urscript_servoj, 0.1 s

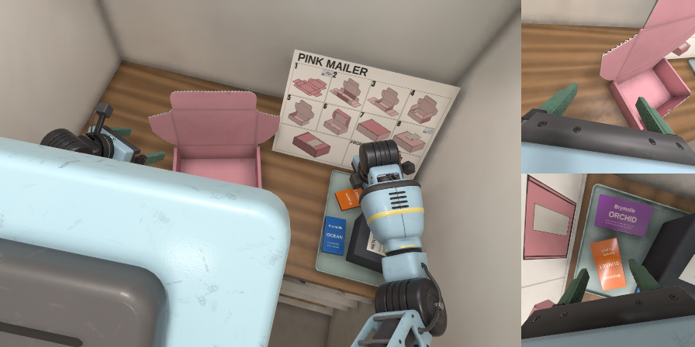R joints 48 42 -34 70 42 -92 80, 511 -471 59, 6 -17 -98, -95 -31 0, 72. L joints 38 17 -27 100 33 -75 1, 550 107 156, 56 -41 -72, -55 -83 5, 105. Torso joints 520. Base. Camera 117 -156 915, 44 -4 -90, 5 -100 6
servoj([0.8422, 0.7325, -0.5918, 1.2188, 0.7318, -1.6022, 1.4044]) # right
rq_move(88) # right
servoj([0.6627, 0.2900, -0.4750, 1.7482, 0.5844, -1.3163, 0.0250]) # left
rq_move(11) # left
set_torso([0.520])
set_base([0.000, 0.000, 0.0000])

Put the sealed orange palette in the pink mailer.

servoj([0.8174, 0.6965, -0.6028, 1.1370, 0.7048, -1.5181, 1.3835]) # right
set_base([0.000, 0.000, 0.0002])
